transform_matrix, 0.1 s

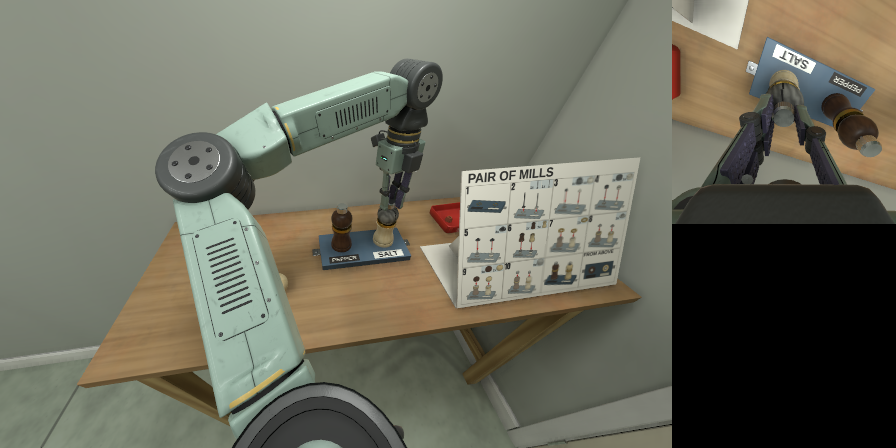R 662 -217 1020, 0 0 -100, -38 93 0, 24. Base. Head -9 41. Camera 239 -13 1339, 74 -12 -66, -16 -99 0
matrix: -0.926 -0.376 0.004 0.662 -0.376 0.926 0.001 -0.217 -0.004 -0.001 -1.000 1.020; gripper: 0.024
base: 0.000 0.000 0.000
head: -0.160 0.721

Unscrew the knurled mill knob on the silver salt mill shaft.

matrix: -0.641 -0.768 -0.001 0.661 -0.768 0.641 0.002 -0.216 -0.001 0.002 -1.000 1.020; gripper: 0.016
head: -0.159 0.720
